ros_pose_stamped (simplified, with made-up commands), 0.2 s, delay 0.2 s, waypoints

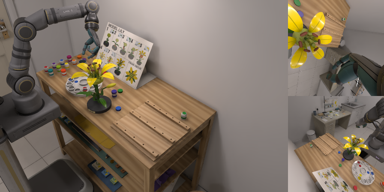R 328 -191 376, -81 2 -59, 29 -85 -43, 5, tips 18 25 105, 18 56 105, 5 28 64. Base. Camera -235 -1153 1022, 54 55 -64, 71 -70 0
pose: {position: {x: 0.3277, y: -0.1913, z: 0.3762}, orientation: {x: -0.860, y: -0.236, z: 0.432, w: 0.132}}
gripper: {position: 0.0053}
thumb: {thumb_x: 0.0184, thumb_y: 0.0245, thumb_z: 0.1049}
index: {index_x: 0.0176, index_y: 0.0565, index_z: 0.1052}
middle: {middle_x: 0.0048, middle_y: 0.0285, middle_z: 0.0641}
base: {forward: 0.0000, left: 0.0000, turn_left: 0.000}

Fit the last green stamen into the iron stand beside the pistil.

pose: {position: {x: 0.3257, y: -0.1918, z: 0.3761}, orientation: {x: -0.860, y: -0.236, z: 0.433, w: 0.133}}
gripper: {position: 0.0056}
thumb: {thumb_x: 0.0191, thumb_y: 0.0242, thumb_z: 0.1050}
index: {index_x: 0.0175, index_y: 0.0563, index_z: 0.1052}
middle: {middle_x: 0.0048, middle_y: 0.0286, middle_z: 0.0643}
base: {forward: 0.0000, left: 0.0008, turn_left: 0.000}
